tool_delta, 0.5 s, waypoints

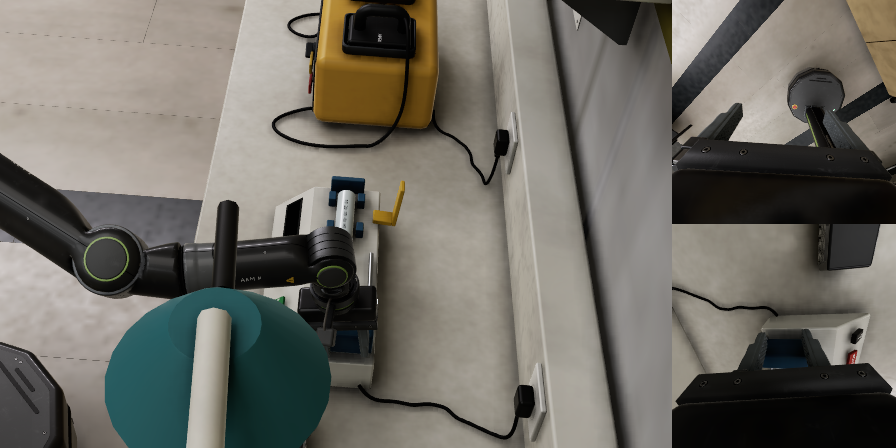R 72 1185 839, 15 99 -1, -99 15 5, 46. L -755 1023 1544, 0 100 0, 66 0 -75, 110. Camera 1301, 4 73 68, 100 -5 0

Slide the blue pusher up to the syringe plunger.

R456500501 L500500500500500500500
